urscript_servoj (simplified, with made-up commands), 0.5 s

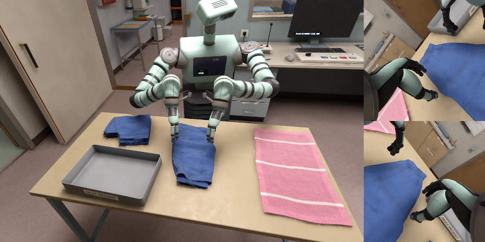R joints 58 46 -21 112 86 -129 95, 569 -205 104, -4 1 -100, 100 -7 -4, 55, tips 13 5 104, 18 73 105, 3 73 105. L joints 86 23 -48 83 77 -101 75, 602 -52 104, -4 1 -100, -92 39 4, 54, tips 12 -6 105, 18 -73 105, 3 -73 105. Torso joints 157. Base. Camera 1223 -174 653, -80 0 -60, 3 100 -5
right: servoj([1.0153, 0.7941, -0.3674, 1.9589, 1.4937, -2.2499, 1.6594])
right: rq_move(80)
right: set_thumb([0.013, 0.005, 0.104])
right: set_index([0.018, 0.073, 0.105])
right: set_middle([0.003, 0.073, 0.105])
left: servoj([1.5007, 0.3975, -0.8453, 1.4453, 1.3468, -1.7638, 1.3108])
left: rq_move(83)
left: set_thumb([0.012, -0.006, 0.105])
left: set_index([0.018, -0.073, 0.105])
left: set_middle([0.003, -0.073, 0.105])
set_torso([0.157])
set_base([0.000, 0.000, 0.0000])

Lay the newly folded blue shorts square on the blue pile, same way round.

right: servoj([0.8441, 0.7516, -0.3399, 2.0523, 1.2730, -2.1001, 1.5906])
right: rq_move(79)
right: set_thumb([0.013, 0.005, 0.105])
right: set_index([0.018, 0.074, 0.106])
left: servoj([1.3906, 0.3856, -0.8793, 1.5236, 1.1837, -1.6393, 1.3360])
left: rq_move(81)
left: set_index([0.018, -0.074, 0.105])
set_base([0.000, 0.000, 0.0001])
